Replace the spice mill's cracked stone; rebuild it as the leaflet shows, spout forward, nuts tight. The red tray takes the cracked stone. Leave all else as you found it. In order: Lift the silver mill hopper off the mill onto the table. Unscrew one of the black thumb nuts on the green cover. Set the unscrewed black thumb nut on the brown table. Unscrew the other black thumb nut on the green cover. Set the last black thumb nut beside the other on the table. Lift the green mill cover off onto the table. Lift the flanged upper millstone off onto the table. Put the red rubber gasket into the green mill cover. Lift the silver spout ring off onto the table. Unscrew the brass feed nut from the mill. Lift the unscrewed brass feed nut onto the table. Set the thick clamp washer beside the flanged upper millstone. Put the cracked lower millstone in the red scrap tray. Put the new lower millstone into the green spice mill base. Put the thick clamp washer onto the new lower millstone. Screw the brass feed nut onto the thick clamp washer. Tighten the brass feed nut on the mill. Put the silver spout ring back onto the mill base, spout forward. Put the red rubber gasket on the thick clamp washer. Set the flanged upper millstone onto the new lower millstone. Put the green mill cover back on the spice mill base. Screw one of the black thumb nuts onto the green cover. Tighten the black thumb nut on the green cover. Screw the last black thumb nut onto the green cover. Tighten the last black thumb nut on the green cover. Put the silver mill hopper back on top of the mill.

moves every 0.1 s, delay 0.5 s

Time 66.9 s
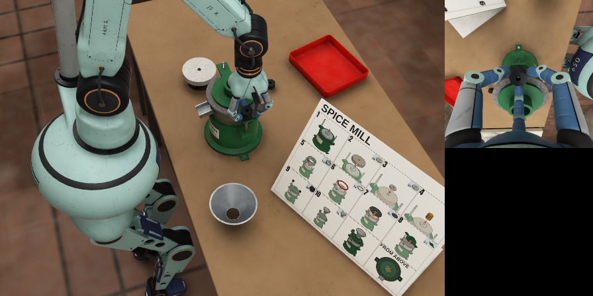C555 R513769464500600500406500534033t500474646i521513646m481511646e450646465

R500500499500552501500
R500500499500552501500m499500500
R500500499500552500500
R500500500500552500500
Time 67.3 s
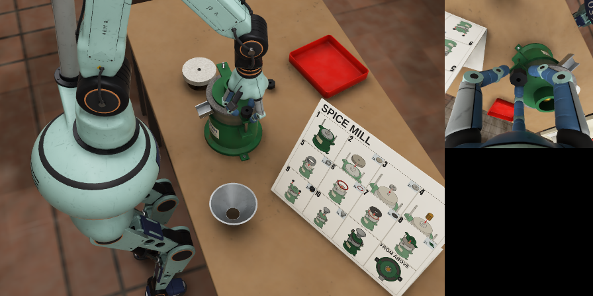C555 R513769464500600500455500589038t500473646i523514646m477513646e450646465

R499500500500551500500
R499500500500552500500
R500500499500552500500
R500500499500551500500
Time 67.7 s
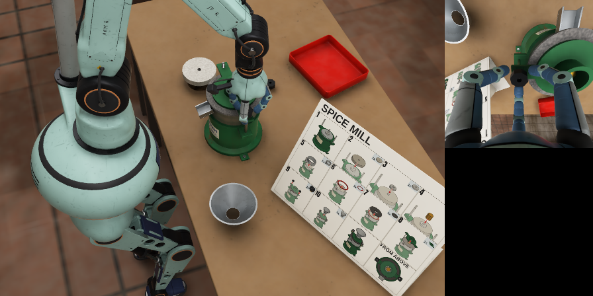C555 R513769463500600500532500595038t500473646i524514646m477513646e451646465

R499500500500551500500
R499500501500551500500
R499500501500552500500
R499500500500552500500
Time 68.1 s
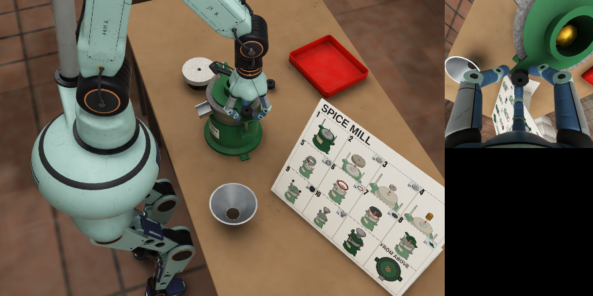C555 R513769463500600500590500544039t500473646i524514646m476513647e450646465

R499500500500552500500
R500500501500552500500
R500500501500552500500
R500500501500552499500
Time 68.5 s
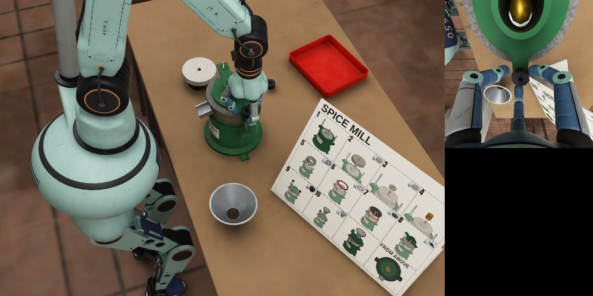C555 R512769463500600500595500468039t500473646i524514646m476513647e450646465

R500500501500551499500
R500500500500552500500
R500500500500551500500
R500500501500552500500
